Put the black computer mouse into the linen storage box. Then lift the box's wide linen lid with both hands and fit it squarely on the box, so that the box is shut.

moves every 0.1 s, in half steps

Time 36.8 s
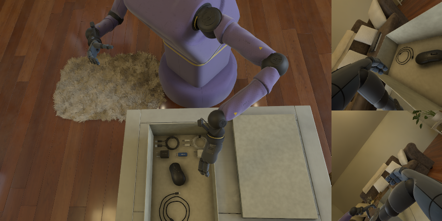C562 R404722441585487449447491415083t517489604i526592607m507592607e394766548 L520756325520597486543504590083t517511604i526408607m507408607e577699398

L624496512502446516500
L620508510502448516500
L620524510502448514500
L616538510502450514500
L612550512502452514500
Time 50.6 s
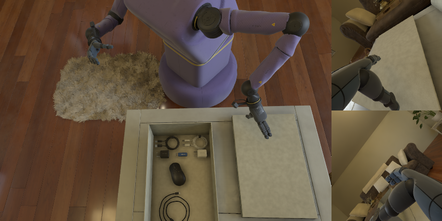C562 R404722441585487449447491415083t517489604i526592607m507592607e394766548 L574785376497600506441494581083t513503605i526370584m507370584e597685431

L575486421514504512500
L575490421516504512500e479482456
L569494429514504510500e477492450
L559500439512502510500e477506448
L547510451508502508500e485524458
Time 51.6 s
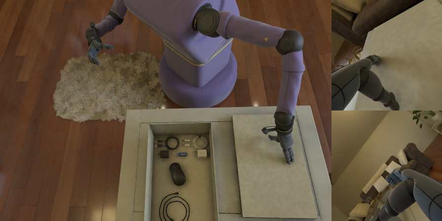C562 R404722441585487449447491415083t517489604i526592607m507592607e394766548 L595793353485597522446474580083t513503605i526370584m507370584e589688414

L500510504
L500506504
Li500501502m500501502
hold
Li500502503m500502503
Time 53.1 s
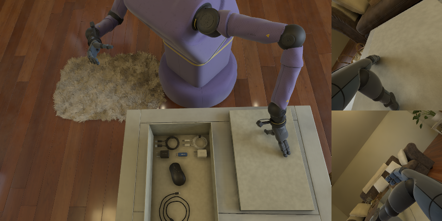C562 R403722441585486449447491415083t517489604i526592607m507592607e394766548 L592794363487598517443479580083t513503605i526369583m507369583e591686417

L479516546510496506500i500512513m500512513
Li500514514m500514514
L490514520510498506500i500515515m500515515
Li500513513m500513513
Li500513512m500513512
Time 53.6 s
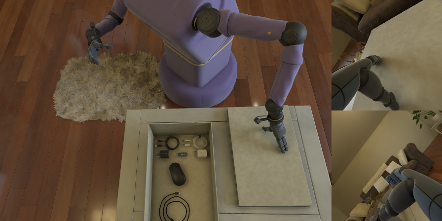C562 R403722441585487449447491415083t517489604i526592607m507592607e394766548 L591794365488598516442480579083t513503605i526371585m507371585e593685420

L492518518i500511511m500511511
L488518526512498508500i500510510m500510510
L477516540512494508500i500509509m500509509
L469514555512490508500i500509508m500509508
L463514567512488508500i500508508m500508508
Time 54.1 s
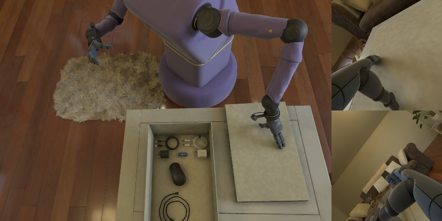C562 R403722441585487449447491415083t517489604i526592607m507592607e394766548 L587794371486598516439479576083t513503605i526370584m507370584e594685423

L459514573512488506500i500508508m500508508
L457514575510486506500
L457512575510486508500
L457512577510486508500i500509510m500509510
L457512577510484508500
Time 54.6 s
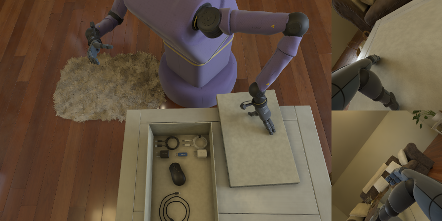C562 R403722441585487449447491415083t517489604i526592607m507592607e394766548 L577794388485598514431480569083t513503605i526369583m507369583e597685431

L457512575510484508500i500508510m500508510
L457510573510486508500i500510511m500510511
L457510573510486510500i500511512m500511512
L461510565508486510500i500512513m500512513
L467510557508488508500i500510511m500510511
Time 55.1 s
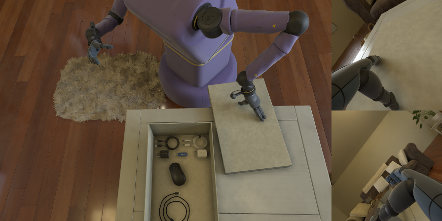C562 R403722441585486449447491415083t517489604i526592607m507592607e394766548 L568794403484598512423480561083t513503605i526370584m507370584e599687435

L477510544510490510500i500508508m500508508
L486510526510494510500i500504504m500504504
Li500502502m500502502
L496510512i500505505m500505505
Li500508509m500508509
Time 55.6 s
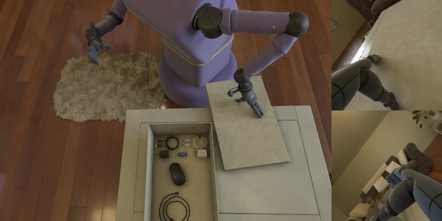C562 R403722441585487449447491415083t517489604i526592607m507592607e394766548 L566794407482598513422478559083t513503605i526367580m507367580e599688435

R508502502500496500500 L500498508i500512513m500512513
R522512500504492498500 L500484506508500508500i500514515m500514515
R538524501508486496500 L504470502510506508500i500513514m500513514
R548532503512482494500 L510464496512516508500i500510510m500510510
R558540501514478492500 L520462490514528506500i500500501m500500501
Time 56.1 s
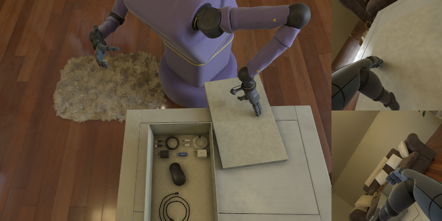C562 R412729441590487458457499410083t517489604i526592607m507592607e395767548 L568788406481596521428472564083t513502605i526381596m507381596e598681438

R566546501516476492500 L530462487516542504500i500492492m500492492
R568550501516474492500 L536468485518552504500i500490490m500490490
R566548501516474492500 L540476485520556504500i500493492m500493492
R562544501514476494500 L536482485520556504500e455450439
R552536503512480496500 L530486487516548504500e459466443
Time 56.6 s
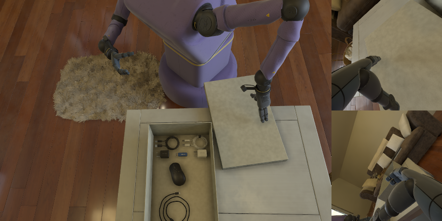C562 R430741441596485478480514403083t517489604i526592607m507592607e399769546 L578782402493589544466456583083t513503605i526371586m507371586e589663430

R546530503512482496500 L526488490514542504500i500499499m500499499e459476443
R540528503510484496500 L524490492514538504500e449480433
R530522503506488496500 L518492494510530502500
R520514502504492498500 L512494496506520500500
R516508502504496500500 L512492496504516500500
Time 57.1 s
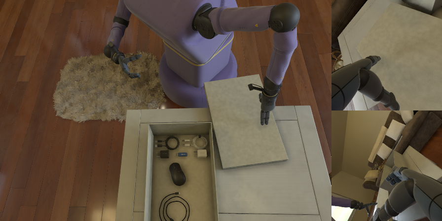C562 R439748442598483488491522403083t517489604i526592607m507592607e402771543 L583780400504585553490448585083t513503605i526370585m507370585e576658414

R514508500504496500500 L510494496504514500500e433502429
R516508500502494500500 L508496496504514502500e431510429
R516508502502494500500 L508496498504514502500e447514447
R514508502504494498500 L508496500506514500500e465512465
R514508502 L508494500506512500500
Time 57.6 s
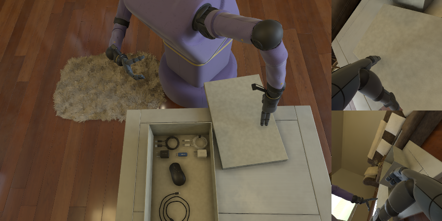C562 R442750442598483491496525403083t517489604i526592607m507592607e402771542 L586779399510583555500444583083t513503605i526370585m507370585e561660399

R516508502502496500500 L510494500504512502500
R524516502502492502500 L514492496506522502500
R544530501504484508500 L526490492514542502500
R562544501502480516500 L538486489522558502500
R570548503496480524500 L542486487524564504500
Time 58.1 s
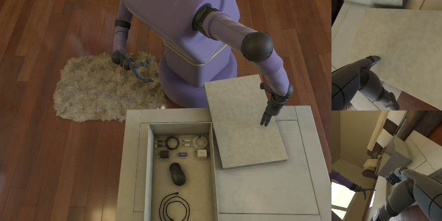C562 R454759442600491504506527404083t517489604i526592607m507592607e404771538 L593777397529575559531434569083t513503605i526370585m507370585e554665392

R572546503489480532500 L540484489522566504500
R572546503485482540500 L540484491522566506500
R572546503481482544500 L538488497518564508500
R572546503481482544500 L530494509512562512500
R572544503481482542500 L520498522506560520500
